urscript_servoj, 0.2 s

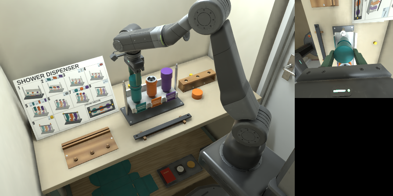R joints -28 36 74 0 70 123, 559 196 224, 0 0 -100, 100 -8 0, 58. Torso joints 511. Base. Camera -230 614 907, 63 -39 -67, -54 -84 -3
servoj([-0.4943, 0.6233, 1.2998, 0.0044, 1.2186, 2.1402])
rq_move(121)
set_torso([0.511])
set_base([0.000, 0.000, 0.0000])

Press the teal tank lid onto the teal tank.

servoj([-0.4937, 0.6232, 1.3011, 0.0044, 1.2176, 2.1398])
rq_move(144)
